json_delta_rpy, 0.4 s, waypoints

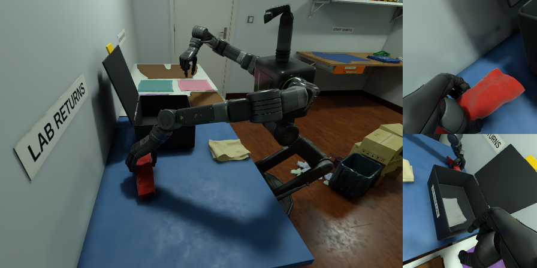R 459 -211 242, 0 0 -100, 71 70 0, 24, tips 15 20 124, 15 74 126, 7 43 74, -10 40 66, -22 39 60. L 697 298 44, 0 0 -100, -100 -7 0, 53, tips 16 -15 125, 21 -83 125, 4 -82 125, -13 -82 122, -28 -79 109. Base. Camera 621 927 577, -18 -83 -53, -98 18 5

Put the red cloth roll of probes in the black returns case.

{"right": {"position": {"x": 0.0, "y": -0.1, "z": -0.1}, "thumb": {"thumb_x": 0.1, "thumb_y": -0.2, "thumb_z": 0.0}, "index": {"index_x": 0.0, "index_y": -0.5, "index_z": 0.0}, "middle": {"middle_x": 0.0, "middle_y": -0.1, "middle_z": 0.0}, "ring": {"ring_x": 0.0, "ring_y": 0.0, "ring_z": -0.7}, "little": {"little_x": 0.3, "little_y": -0.3, "little_z": -0.7}}, "left": {"position": {"x": -1.8, "y": -0.1, "z": 13.7}, "rotation": {"roll": 0.0, "pitch": -0.1, "yaw": 0.0}, "grip": 0.40, "thumb": {"thumb_x": 0.6, "thumb_y": -21.4, "thumb_z": -4.1}, "index": {"index_x": 0.0, "index_y": 13.0, "index_z": -1.0}, "middle": {"middle_x": 0.1, "middle_y": 5.1, "middle_z": -0.7}, "ring": {"ring_x": 0.1, "ring_y": 2.9, "ring_z": -0.2}, "little": {"little_x": 0.1, "little_y": -0.1, "little_z": 0.0}}, "base": {"forward": -0.1, "left": 0.1, "turn_left": 0.0}}
